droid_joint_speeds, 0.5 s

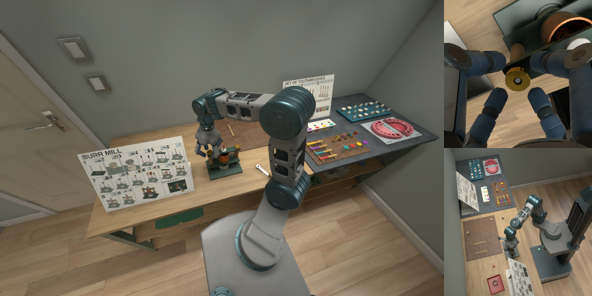R joints 48 -83 12 105 0 63 -165, 468 82 997, 0 0 -100, -94 -33 0, 42, tips 0 -31 158, 31 0 158, 0 30 157, -31 0 157. Torso joints 594. Base. Head -15 50. Camera 14 143 1562, 62 -17 -76, -26 -97 0

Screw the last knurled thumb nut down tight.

[0.06, -0.06, 0.03, -0.05, -0.01, 0.02, 0.03, 0.89, 0.000, 0.028, -0.001, -0.026, 0.000, 0.000, 0.000, -0.023, 0.000, 0.025, 0.000, 0.000, 0.000, 0.000, 0.000, 0.000, 0.00, 0.00]
